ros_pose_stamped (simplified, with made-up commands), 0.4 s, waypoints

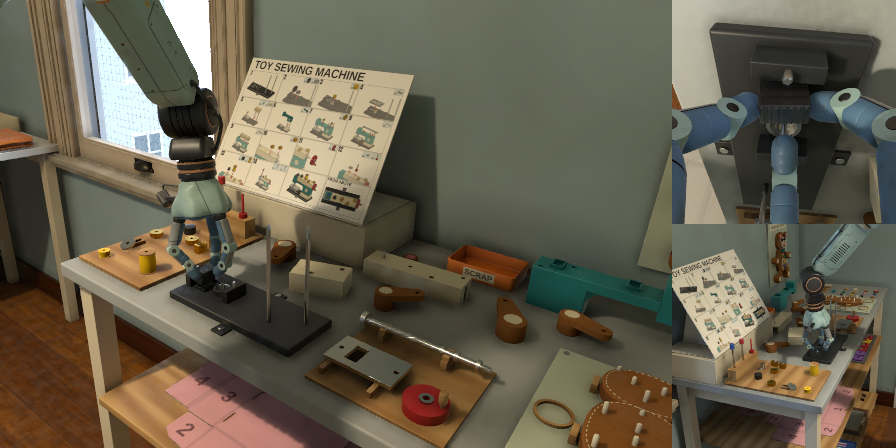R 494 98 42, -6 -19 -98, 89 -45 3, 28, tips 0 -24 146, 21 12 146, -14 9 144. Base. Camera -25 -501 435, 77 52 -37, 58 -82 5
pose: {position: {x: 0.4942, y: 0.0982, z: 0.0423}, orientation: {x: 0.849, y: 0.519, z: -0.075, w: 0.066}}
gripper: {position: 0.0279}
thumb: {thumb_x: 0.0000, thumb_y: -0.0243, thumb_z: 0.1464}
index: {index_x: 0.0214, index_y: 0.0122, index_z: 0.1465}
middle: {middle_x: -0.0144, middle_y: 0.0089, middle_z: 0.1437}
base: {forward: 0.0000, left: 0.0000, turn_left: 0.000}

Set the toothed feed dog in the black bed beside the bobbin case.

pose: {position: {x: 0.4952, y: 0.0942, z: 0.0403}, orientation: {x: 0.856, y: 0.511, z: -0.065, w: 0.055}}
gripper: {position: 0.0126}
thumb: {thumb_x: 0.0000, thumb_y: -0.0179, thumb_z: 0.1442}
index: {index_x: 0.0162, index_y: 0.0039, index_z: 0.1434}
middle: {middle_x: -0.0143, middle_y: 0.0089, middle_z: 0.1437}
